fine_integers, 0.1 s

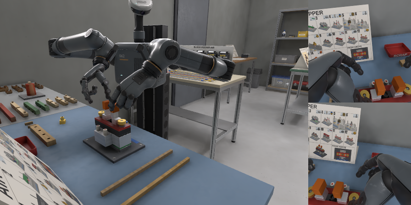R 543 122 170, 16 48 -86, 89 -45 -8, 34, tips 17 12 124, 27 81 125, 6 44 75, -13 40 67. L 580 255 173, -12 -49 -86, -99 9 9, 35, tips 17 -11 124, 27 -80 125, 6 -44 75, -13 -40 67. Base. Camera 1068 626 375, -85 -44 -30, -46 89 0
54330,12190,17029,-23518,-14099,-5644,3392,1665,1191,12371,2664,8087,12503,560,4378,7511,-1311,4037,6722,57976,25488,17265,18282,-19474,3862,3463,1712,-1108,12406,2660,-8047,12517,560,-4395,7490,-1310,-4020,6673,0,0,0

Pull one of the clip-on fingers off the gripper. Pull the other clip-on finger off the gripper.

54411,13005,15611,-23524,-14141,-5619,2660,1665,1691,12371,2564,7587,12503,560,4378,7546,-1313,4042,6728,57752,24835,15745,18283,-19476,3866,2555,1712,-2008,12406,2659,-7547,12517,560,-4404,7490,-1307,-4091,6680,3,1,6
